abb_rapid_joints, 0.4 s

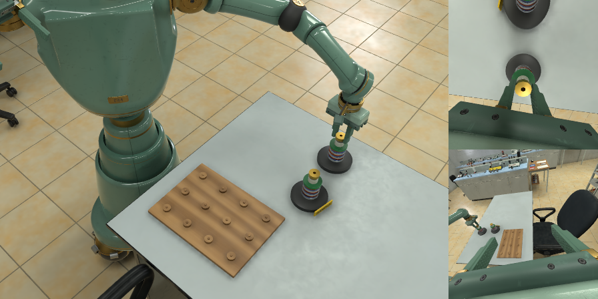R joints 94 54 -38 130 -116 91 3, 411 -131 580, 59 65 -48, 75 -66 4, 110. L joints 0 71 4 75 103 -98 138, 346 639 117, 1 -1 -100, -83 -56 -1, 30. Torso joints 348. Base. Camera 1210 119 1106, -66 12 -74, 19 98 0
T_ROB_R: MoveAbsJ [94.3,53.8,-37.7,130.1,-116.2,91.3,3.1], vmax, fine, tool0;
T_ROB_R: g_MoveTo 110.0;
T_ROB_L: MoveAbsJ [0.1,70.6,3.7,74.5,102.7,-98.0,138.0], vmax, fine, tool0;
T_ROB_L: g_MoveTo 30.4;
Set_torso [347.6];
Set_base [0.0,0.0,0.0];

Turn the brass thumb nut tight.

T_ROB_R: MoveAbsJ [94.5,53.6,-37.8,130.1,-116.3,91.4,3.2], vmax, fine, tool0;
T_ROB_L: MoveAbsJ [1.1,67.9,6.4,74.4,100.4,-101.8,87.9], vmax, fine, tool0;
T_ROB_L: g_MoveTo 0.2;
